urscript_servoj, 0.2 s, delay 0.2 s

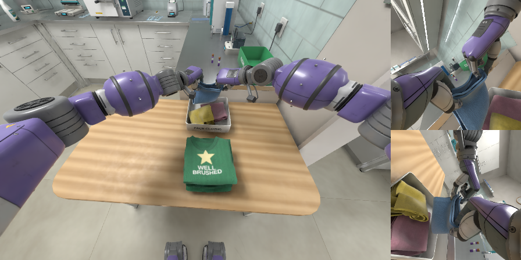R joints 101 42 -84 81 79 -27 -39, 684 -123 960, 58 -3 -82, 33 92 20, 0, tips 17 39 124, 16 57 126, 6 45 63, -10 43 56. L joints 96 25 -82 78 24 -27 54, 697 -22 962, 45 -27 -85, -73 43 -53, 1, tips 16 -35 124, 16 -57 124, 7 -45 63, -10 -43 55. Torso joints 433. Base. Head 0 52. Camera 161 0 1309, 62 0 -78, 0 -100 0
servoj([1.7663, 0.7307, -1.4620, 1.4184, 1.3818, -0.4693, -0.6748]) # right
rq_move(255) # right
set_thumb([0.017, 0.039, 0.124]) # right
set_index([0.016, 0.057, 0.126]) # right
set_middle([0.006, 0.045, 0.063]) # right
set_ring([-0.010, 0.043, 0.056]) # right
servoj([1.6816, 0.4395, -1.4363, 1.3653, 0.4125, -0.4745, 0.9506]) # left
rq_move(252) # left
set_thumb([0.016, -0.035, 0.124]) # left
set_index([0.016, -0.057, 0.124]) # left
set_middle([0.007, -0.045, 0.063]) # left
set_ring([-0.010, -0.043, 0.055]) # left
set_torso([0.433])
set_base([0.000, 0.000, 0.0000])
set_head([-0.0017, 0.9019])

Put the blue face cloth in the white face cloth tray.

servoj([1.7224, 0.7546, -1.4678, 1.4648, 1.2603, -0.4277, -0.5813]) # right
set_thumb([0.016, 0.049, 0.120]) # right
set_index([0.018, 0.045, 0.121]) # right
servoj([1.6284, 0.4514, -1.4166, 1.3843, 0.3608, -0.4596, 0.9585]) # left
rq_move(255) # left
set_thumb([0.016, -0.046, 0.120]) # left
set_index([0.018, -0.046, 0.120]) # left
